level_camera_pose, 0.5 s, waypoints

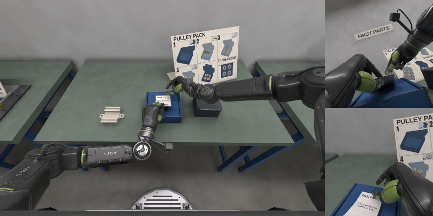R 29 475 492, -73 67 14, 1 -19 98, 6, tips 15 31 124, 16 62 125, 7 44 74, -10 40 66, -22 39 59. L 1 482 392, 39 41 82, 12 86 -49, 0, tips 16 -41 123, 17 -51 125, 7 -45 63, -10 -43 56, -22 -41 51. Base. Head 0 52. Camera 580, 0 78 62, 100 0 0
R507619373427567514501481598006t500500500i500500500m500500500r500500500l500500500 L500621348539541582512586451000t500500500i500500500m500500500r500500500l500500500 B500500500 E500500

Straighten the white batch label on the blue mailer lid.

R502626372427568513501482598007m500500499 L500621348539542582512586451000t500491497i502514494r500501500l501500500
